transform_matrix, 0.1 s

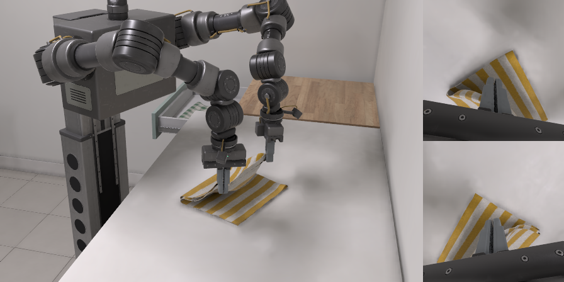R 548 -124 930, 0 0 -100, -71 -70 0, 3. L 549 117 930, 0 0 -100, 70 -71 1, 2. Base. Camera 1222 -1091 1596, -54 73 -41, 80 60 1
right matrix: 0.704 -0.710 0.004 0.548 -0.710 -0.704 -0.004 -0.124 0.006 0.000 -1.000 0.930; gripper: 0.003
left matrix: 0.711 0.704 0.005 0.549 0.704 -0.711 -0.003 0.117 0.001 0.005 -1.000 0.930; gripper: 0.002
base: 0.000 0.000 0.000

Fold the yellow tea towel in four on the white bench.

right matrix: 0.704 -0.710 -0.001 0.551 -0.710 -0.704 0.001 -0.124 -0.002 0.000 -1.000 0.927; gripper: 0.004
left matrix: 0.711 0.703 -0.002 0.552 0.703 -0.711 -0.001 0.118 -0.002 0.000 -1.000 0.927; gripper: 0.000
